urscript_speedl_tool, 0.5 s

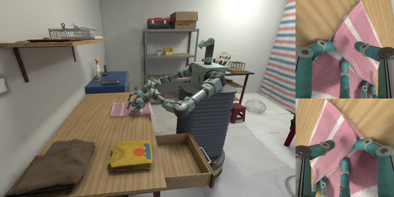R -162 568 1248, -75 64 -19, 62 77 15, 45, tips 0 -30 147, 26 15 147, -26 15 147. L -147 567 1074, -77 64 3, -64 -77 3, 44, tips 0 30 147, 26 -15 146, -26 -15 147. Base. Camera 1379, 0 39 92, 100 1 0

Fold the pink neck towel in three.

speedl(in_tool([-0.013, 0.035, -0.068, 0.08, 0.02, 0.01]), a=5) # right
rq_move(150) # right
set_thumb([0.000, -0.012, 0.000]) # right
set_index([0.009, 0.006, 0.000]) # right
set_middle([-0.011, 0.007, 0.000]) # right
speedl(in_tool([-0.010, -0.039, -0.073, -0.09, 0.00, -0.01]), a=5) # left
rq_move(150) # left
set_thumb([0.000, 0.012, 0.000]) # left
set_index([0.009, -0.006, 0.000]) # left
set_middle([-0.011, -0.007, 0.000]) # left
set_base([0.000, 0.000, 0.000])
